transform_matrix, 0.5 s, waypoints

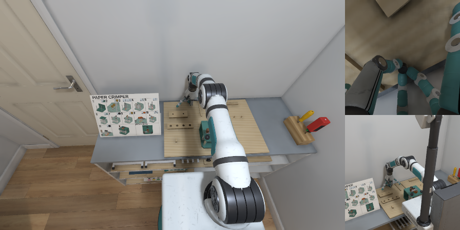R 770 6 31, 0 0 -100, 100 1 0, 13, tips 0 -14 146, 106 -35 135, 9 12 146, -9 12 146, -107 -35 134. Base. Camera 18 184 905, 59 -3 -81, -5 -100 0
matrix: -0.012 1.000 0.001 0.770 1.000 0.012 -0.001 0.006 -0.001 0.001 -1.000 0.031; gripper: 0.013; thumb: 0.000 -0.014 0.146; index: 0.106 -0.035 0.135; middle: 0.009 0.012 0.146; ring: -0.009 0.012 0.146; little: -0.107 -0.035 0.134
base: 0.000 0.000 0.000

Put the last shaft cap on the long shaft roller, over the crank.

matrix: -0.012 1.000 0.001 0.766 1.000 0.012 -0.001 0.006 -0.001 0.001 -1.000 0.047; gripper: 0.000; thumb: 0.000 -0.002 0.139; index: 0.096 -0.031 0.142; middle: 0.002 0.003 0.141; ring: -0.003 0.004 0.141; little: -0.098 -0.032 0.141
